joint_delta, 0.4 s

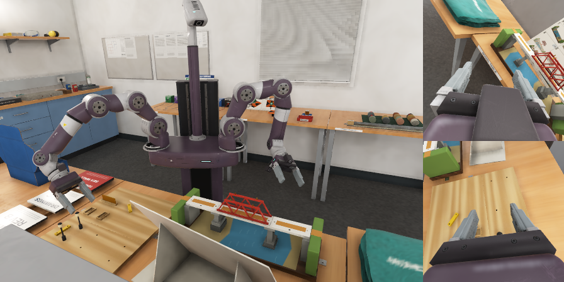R joints 43 33 43 60 -135 -73 -136, 459 -354 123, 27 68 -68, 92 -38 -1, 72. L joints 100 20 51 118 -83 -67 13, 221 443 108, 89 22 -41, 37 -86 36, 94. Torso joints 655. Base. Camera 1202 226 651, -93 -11 -35, -11 99 -3

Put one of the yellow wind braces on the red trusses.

R562716370318440413533500 L500500500500501500499500 B500500500
